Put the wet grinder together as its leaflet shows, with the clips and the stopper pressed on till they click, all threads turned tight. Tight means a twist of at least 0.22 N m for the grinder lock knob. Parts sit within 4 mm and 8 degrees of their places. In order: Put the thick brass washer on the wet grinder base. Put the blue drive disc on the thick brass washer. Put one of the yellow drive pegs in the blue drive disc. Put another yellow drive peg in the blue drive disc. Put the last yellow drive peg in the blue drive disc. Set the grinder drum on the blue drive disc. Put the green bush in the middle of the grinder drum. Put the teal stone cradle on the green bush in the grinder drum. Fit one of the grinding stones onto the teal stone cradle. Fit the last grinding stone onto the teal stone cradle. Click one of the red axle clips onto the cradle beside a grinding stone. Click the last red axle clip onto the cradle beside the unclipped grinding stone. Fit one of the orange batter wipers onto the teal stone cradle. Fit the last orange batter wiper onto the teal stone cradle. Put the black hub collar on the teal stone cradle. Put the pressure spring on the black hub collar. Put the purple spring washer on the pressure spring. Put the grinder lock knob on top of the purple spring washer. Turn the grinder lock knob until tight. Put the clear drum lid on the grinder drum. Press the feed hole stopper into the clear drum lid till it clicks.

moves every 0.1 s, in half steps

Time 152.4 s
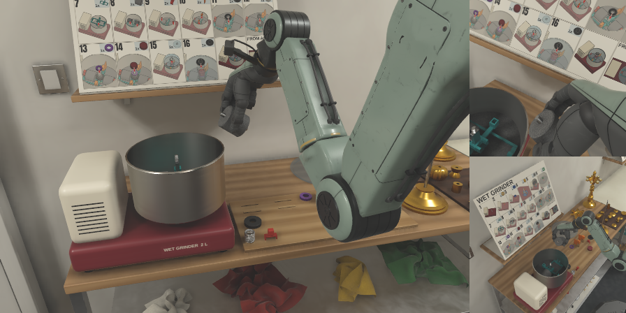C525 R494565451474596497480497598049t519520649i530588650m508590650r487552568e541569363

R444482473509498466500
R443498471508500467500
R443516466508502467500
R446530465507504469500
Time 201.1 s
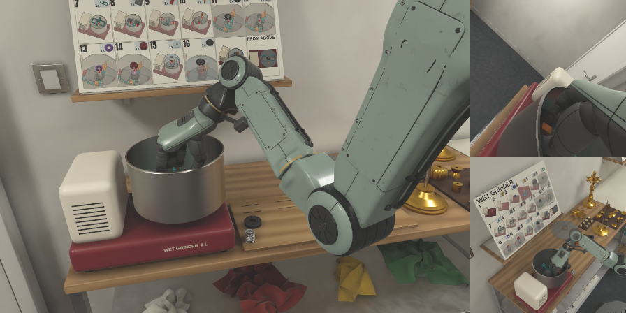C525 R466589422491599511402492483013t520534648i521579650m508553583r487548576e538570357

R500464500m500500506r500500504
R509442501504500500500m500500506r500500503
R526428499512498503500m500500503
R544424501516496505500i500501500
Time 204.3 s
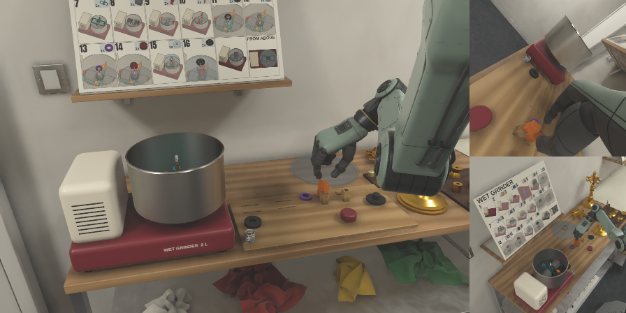C525 R560612465491597523401494487012t520534648i521579650m508552589r487548580e569561379

R493526477
R496528488
R499526497
R500514500
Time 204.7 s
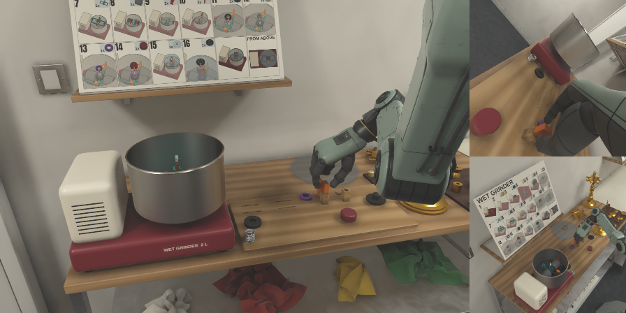C525 R560618462491597523401493487012t520534648i521579650m508552589r487548580e568563376

R499502502500498500500
hold
R500500500t500502500i500497500
Rt500503500i500496500
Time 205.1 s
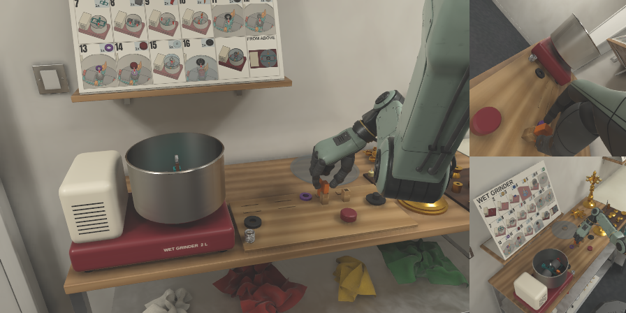C525 R560618462490597523401493486011t520535648i521577650m508552589r487548580e568563377

Ri500496500
Rt500503500i500496500
Ri500496500
Rt500502500i501495500
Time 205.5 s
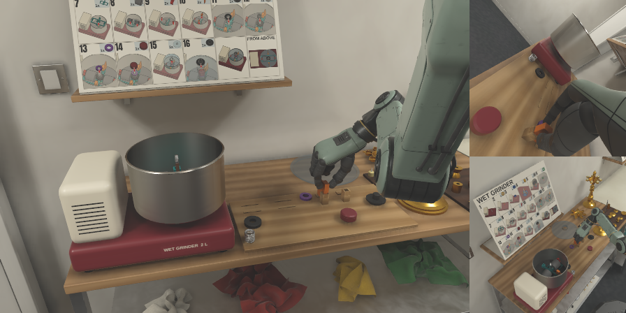C525 R560618462490597523401493486005t520538648i521572650m508552589r487548580e568563377

Rt500502500i501495500
Rt500503500i501495500
Ri499500500
Rt501512497i502487495m500500499r500500499
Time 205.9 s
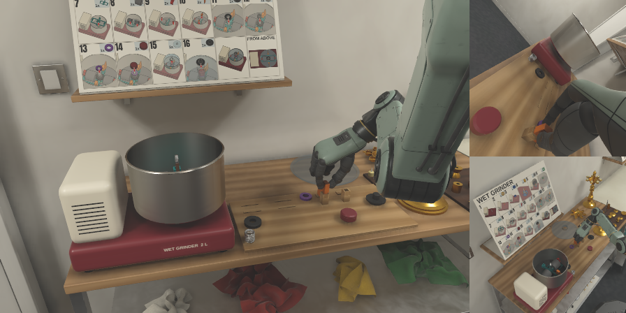C525 R560618462490597523401493486002t520540648i521570651m508552589r487548580e568563377

Rt502526490i505473487m500500496r500500497
Rt504536483i507463480r500500496
R500488500m500500496r500500496
R500466500t505535484i507464481m500500496r500500497
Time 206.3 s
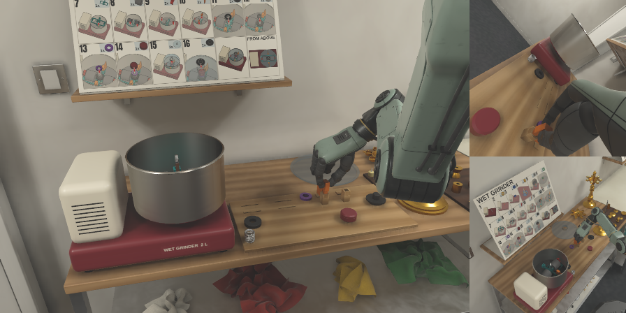C525 R559616462490597523401493486000t519542647i523568650m508552584r487548575e568563377

R494444499501502498500m500500496r500500497
R483430501505504496500m500500496r500501497
R468418502510504494500
R454408503514504492500t510535484m500500496r500501497
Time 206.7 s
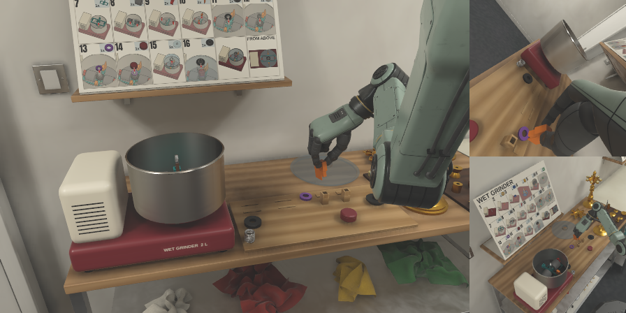C525 R555599463495596529401498489000t515542647i522567649m508552580r487549572e566564375

R448406501515506490500
R445404502515506490500m500501497r500501497
R439410501513504489500
R429420497512500491500t512536484r500501498
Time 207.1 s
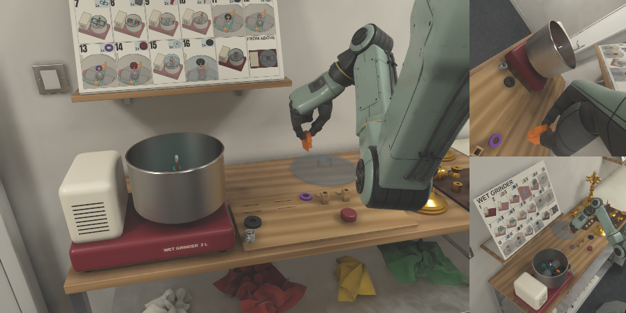C525 R542579464504592540401507493000t515542647i522567649m508553576r487550568e560565374

R419430491509496493500
R410440486508492495500
R403452484505490496500
R400462480503488499500t513536483i507466482m500501499r500501500
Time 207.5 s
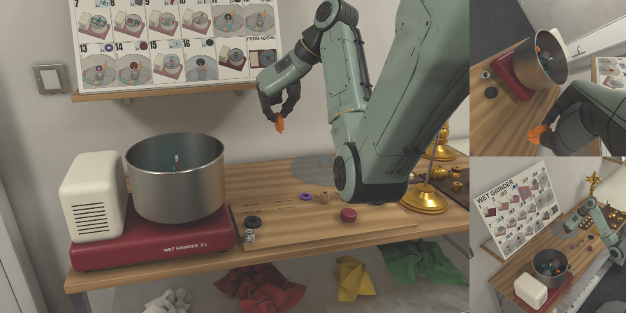C525 R522566461505589545402512488000t515542647i522567649m508554576r487551568e552564377

R399472477500484500500
R399482477499484502500
R395486477499484502500
R396490475497482501500
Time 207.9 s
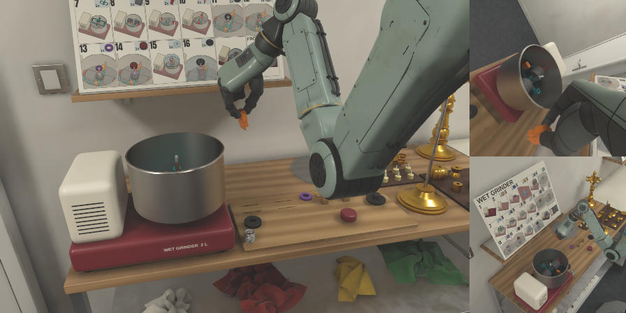C525 R498562455500590544404512476000t516542647i522567649m508554576r487552568e543562379

R395492472496482502500
R397492473496482502500t514536483
R397494473496482502500
R396496475496484502500
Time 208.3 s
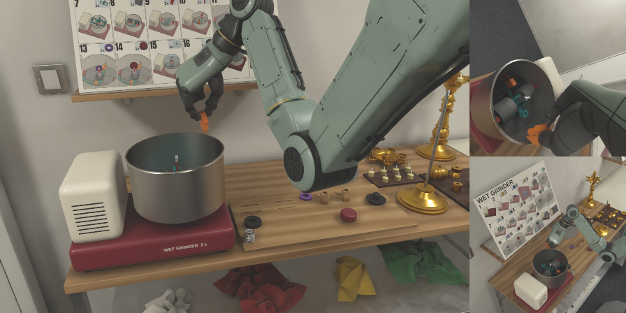C525 R475560449494591541408511463000t519541648i522567649m508554576r487552568e532559381

R409514481499492502500
R430542488502508501500
R454566496503522502500
R470582503508530502500
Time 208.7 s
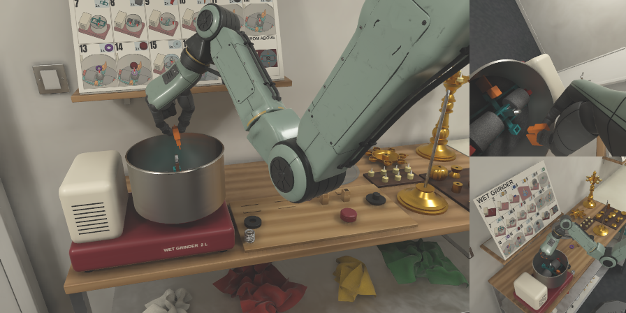C525 R460571447498590543405511471001t521541648i522567650m508554576r487552568e526560376

R483582506508530502500
R490566506506524501500
R494540506504516500500
R501518503
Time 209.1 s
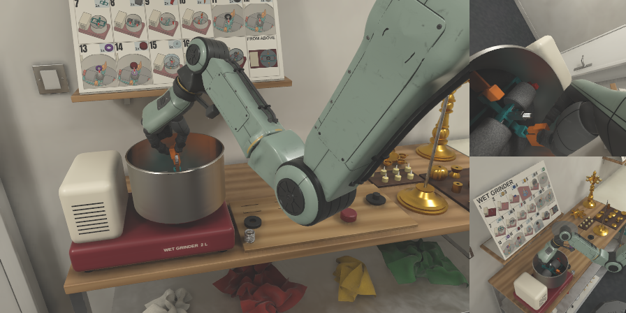C525 R458582448505589546402512487001t521541648i522567650m508554576r487552568e528565368

hold
hold
hold
hold
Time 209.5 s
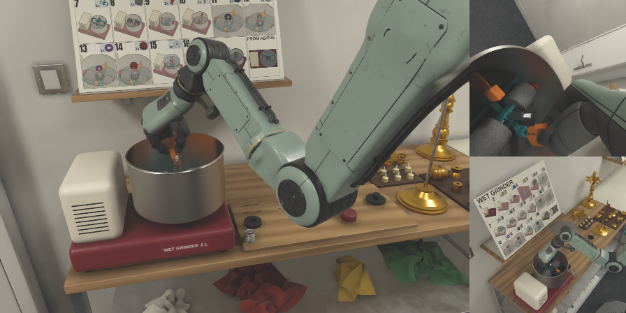C525 R458582448504589546402512487000t521541648i522567650m508554576r487552568e528565367

hold
hold
hold
R502504508504488500500t507536483
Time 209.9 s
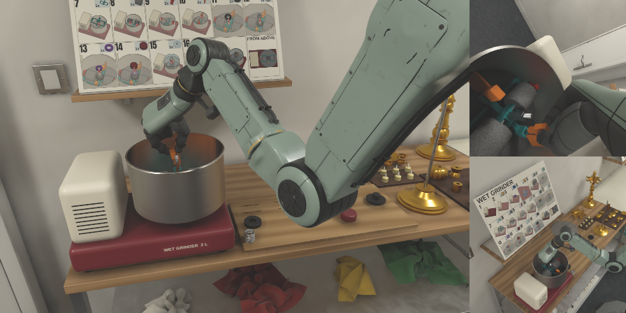C525 R458582448504588547402512485001t521541648i522567650m508554576r487552568e528565367

R501500510509476501500
R502508508507482500500
R503514507
R502516501
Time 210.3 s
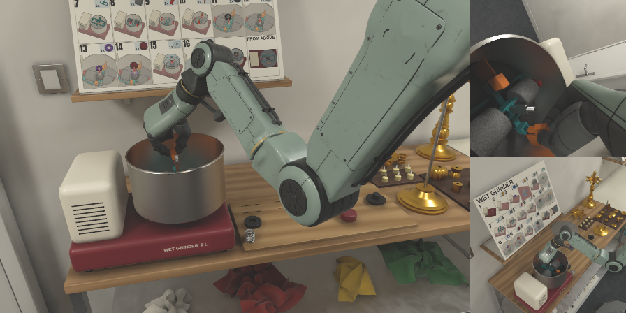C525 R458584450499586550404513476001t521541648i522567650m508554576r487552568e529565368

R501512498
R501506498
R500502500
R499502497
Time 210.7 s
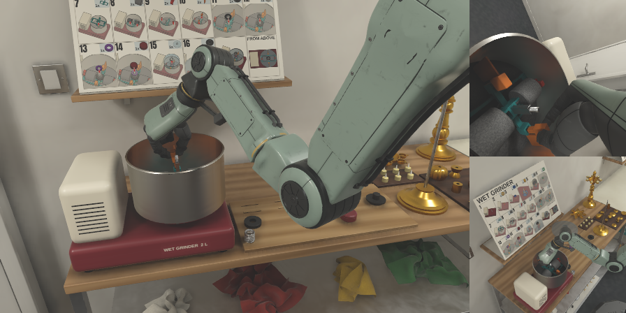C525 R458585450499586550404513476001t521541648i522567650m508554576r487552568e529565367

R499500495
R497500493
R498500496499500502500
R499502502495498504500
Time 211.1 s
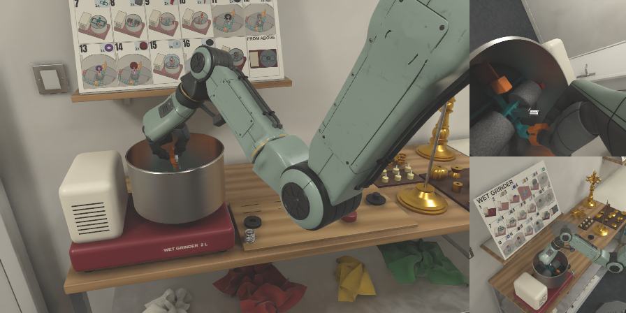C525 R457585448498587550404512475001t521541648i522567650m508554576r487552568e529566366

R504502509490498506500
R506502513483500509500
R508506514478500510500
R508508514477500512500
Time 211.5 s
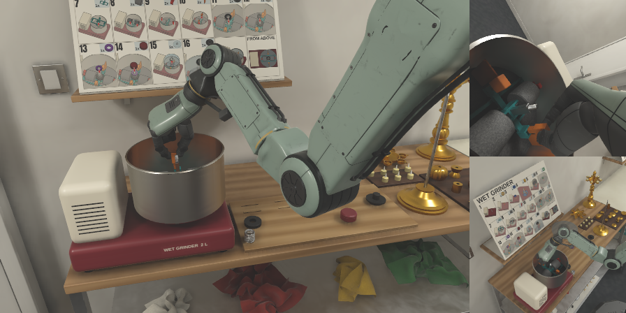C525 R458586451492592538403502474001t521541648i522567650m508554576r487552568e530564371

R505510515478500510500
R503512511484500507500
R501514505491502504500
R502516501495502501500
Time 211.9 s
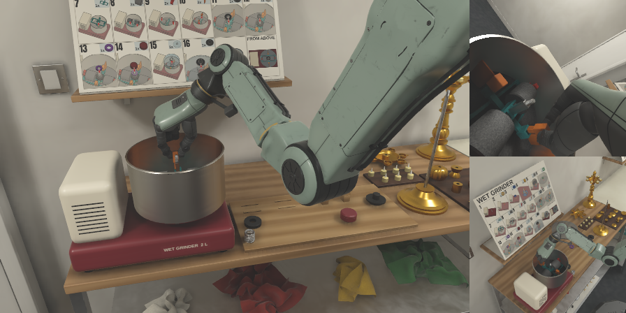C525 R459586452487595528403494475000t521541648i522567650m508554576r487552568e530562376

R501518503495500501500
hold
hold
Rt506536483
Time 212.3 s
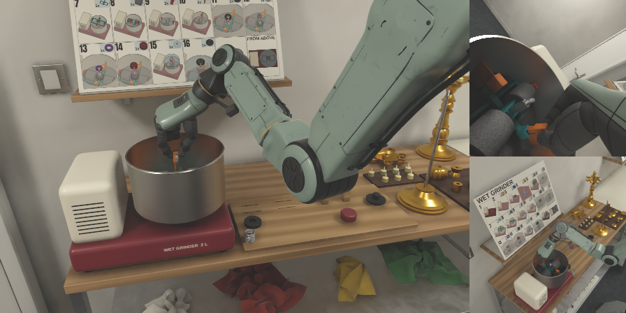C525 R459587452486595526404493475000t521541648i522567650m508554576r487552568e531561377

hold
hold
R500512500499496497500
R500506500500492496500
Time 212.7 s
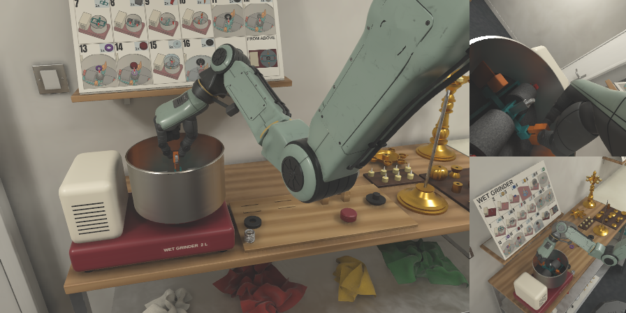C525 R459586452486596526404493473000t520542648i522568650m508554576r487552568e530561377

R499506502502490497500
R498506499502490497500
R500508500502492497500
R500510500501498498500
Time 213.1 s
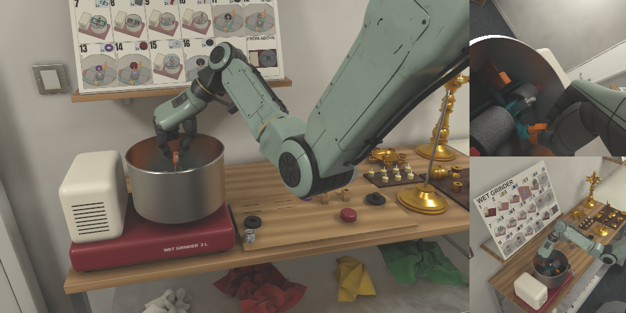C525 R459586452486595527406495467000t520541648i522567650m508554576r487552568e530560379

R500510500500506500500
R500510500499510502500
R500512500498504499500
R500514500499496497500
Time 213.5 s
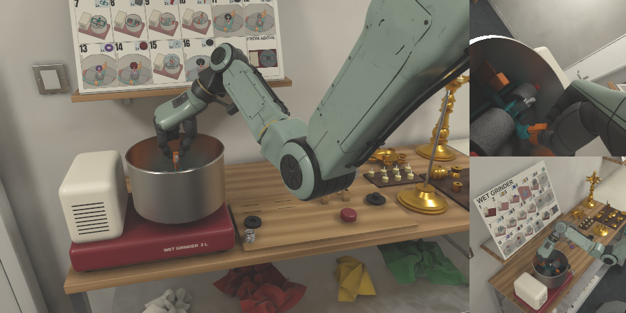C525 R459586452486595526405494470000t520542648i522567650m508554576r487552568e530561378

R500516500
R500518500
hold
hold
R500508500
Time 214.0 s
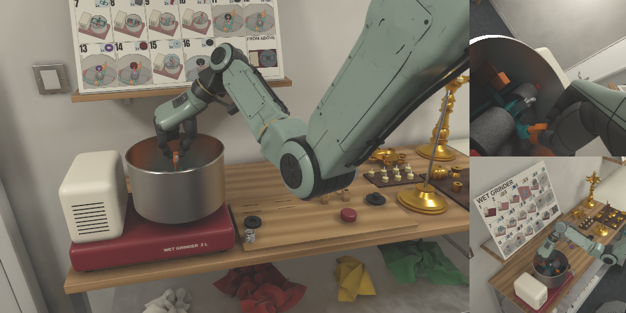C525 R459586452486595526405494469000t520542648i522567650m508554576r487552568e530560378

R500496500
R499488502
R499482502
R500486500
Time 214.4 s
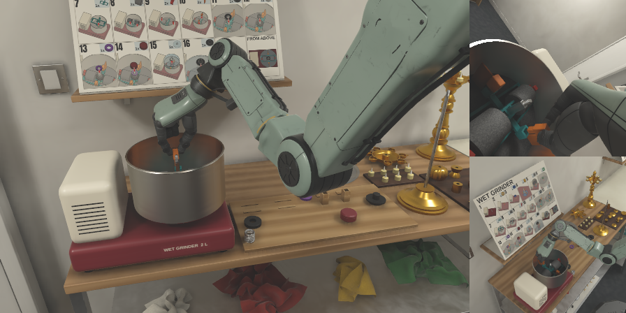C525 R459584452487596526405495469000t520541648i522567650m508554576r487552568e529560379

hold
hold
hold
hold
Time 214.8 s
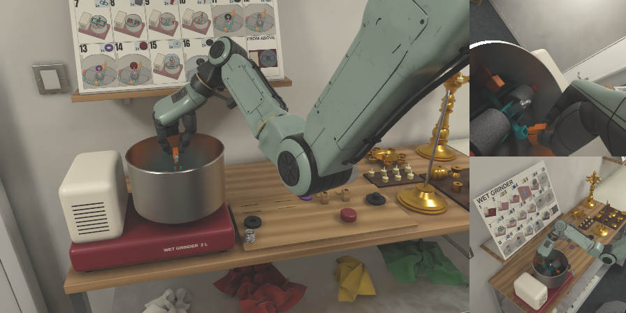C525 R459584452487596526405495469000t520541648i522567650m508554576r487552568e529560379

hold
R499502495508502498500
R498502492515502495500
R497500489517502494500
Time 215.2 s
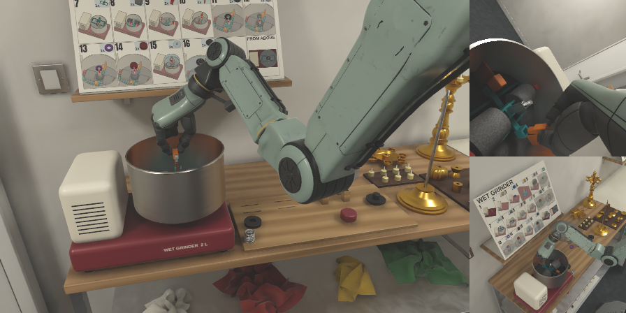C525 R459584451489594533405500470000t520541648i522567650m508554576r487552568e529561377

R497502489517504494500
R498502487519504492500
R500504488519502492500
R499504490520502493500
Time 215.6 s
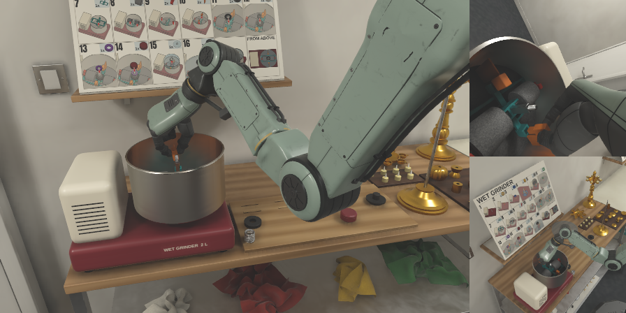C525 R459584450495588546404509473000t520541648i522567650m508554576r487552568e530564370

R499504490520502493500
R497502489519502492500
R497502489519502492500
R497504489516500493500
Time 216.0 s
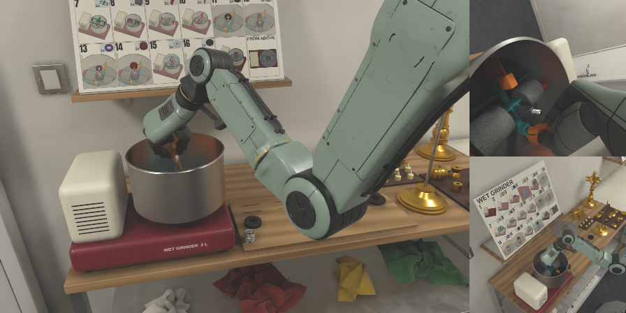C525 R459584448500581559405518476000t520541648i522567650m508554576r487552568e530567363

R498504492513500494500
hold
R501500498503500499500
hold
